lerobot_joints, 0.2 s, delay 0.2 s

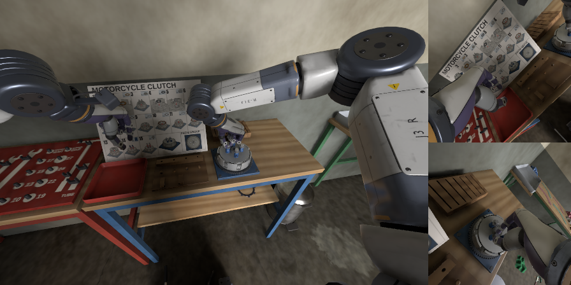R joints 118 20 -117 99 -88 100 -36, 534 -140 940, 0 1 -100, 30 -95 -1, 0, tips 15 36 125, 16 57 126, 7 45 63, -10 42 57, -22 41 51. L joints 119 57 -97 121 83 -73 53, 498 177 1033, 0 0 -100, -97 26 0, 11, tips 15 -28 124, 15 -66 126, 7 -43 74, -10 -40 66, -22 -39 59. Torso joints 588. Base. Camera 134 -15 1308, 74 -13 -65, -18 -98 0
{"right_j1.pos": 118.1, "right_j2.pos": 19.9, "right_j3.pos": -117.2, "right_j4.pos": 99.5, "right_j5.pos": -87.6, "right_j6.pos": 100.1, "right_j7.pos": -36.4, "right_grip.pos": 0, "right_thumb_x.pos": 15.4, "right_thumb_y.pos": 35.7, "right_thumb_z.pos": 124.8, "right_index_x.pos": 15.8, "right_index_y.pos": 57.4, "right_index_z.pos": 125.5, "right_middle_x.pos": 6.9, "right_middle_y.pos": 44.8, "right_middle_z.pos": 62.9, "right_ring_x.pos": -9.8, "right_ring_y.pos": 41.7, "right_ring_z.pos": 56.6, "right_little_x.pos": -21.8, "right_little_y.pos": 41.4, "right_little_z.pos": 51.4, "left_j1.pos": 118.6, "left_j2.pos": 56.6, "left_j3.pos": -96.7, "left_j4.pos": 121.4, "left_j5.pos": 83.4, "left_j6.pos": -73.1, "left_j7.pos": 52.8, "left_grip.pos": 12, "left_thumb_x.pos": 15.0, "left_thumb_y.pos": -28.3, "left_thumb_z.pos": 124.2, "left_index_x.pos": 15.4, "left_index_y.pos": -65.8, "left_index_z.pos": 125.7, "left_middle_x.pos": 6.7, "left_middle_y.pos": -43.4, "left_middle_z.pos": 73.9, "left_ring_x.pos": -9.7, "left_ring_y.pos": -40.4, "left_ring_z.pos": 65.9, "left_little_x.pos": -21.6, "left_little_y.pos": -38.9, "left_little_z.pos": 59.5, "t1.pos": 587.6, "forward.pos": 0.0, "left.pos": 0.0, "turn_left.pos": 0.0}

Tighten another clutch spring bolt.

{"right_j1.pos": 115.0, "right_j2.pos": 12.6, "right_j3.pos": -121.5, "right_j4.pos": 77.5, "right_j5.pos": -61.3, "right_j6.pos": 109.4, "right_j7.pos": -3.4, "right_grip.pos": 0, "right_thumb_x.pos": 16.9, "right_thumb_y.pos": 51.4, "right_thumb_z.pos": 119.6, "right_index_x.pos": 18.0, "right_index_y.pos": 43.5, "right_index_z.pos": 120.5, "right_middle_x.pos": 6.8, "right_middle_y.pos": 44.7, "right_middle_z.pos": 62.7, "right_ring_x.pos": -10.6, "right_ring_y.pos": 42.4, "right_ring_z.pos": 55.8, "right_little_x.pos": -21.7, "right_little_y.pos": 42.1, "right_little_z.pos": 50.7, "left_j1.pos": 118.7, "left_j2.pos": 56.5, "left_j3.pos": -96.6, "left_j4.pos": 121.4, "left_j5.pos": 83.5, "left_j6.pos": -73.2, "left_j7.pos": 52.9, "left_grip.pos": 12, "left_thumb_x.pos": 15.0, "left_thumb_y.pos": -28.4, "left_thumb_z.pos": 124.2, "left_index_x.pos": 15.3, "left_index_y.pos": -65.6, "left_index_z.pos": 125.7, "left_middle_x.pos": 6.6, "left_middle_y.pos": -43.5, "left_middle_z.pos": 74.0, "left_ring_x.pos": -9.7, "left_ring_y.pos": -40.4, "left_ring_z.pos": 66.0, "left_little_x.pos": -20.7, "left_little_y.pos": -38.9, "left_little_z.pos": 59.6, "t1.pos": 586.5, "forward.pos": 0.0, "left.pos": 0.0, "turn_left.pos": 0.0}
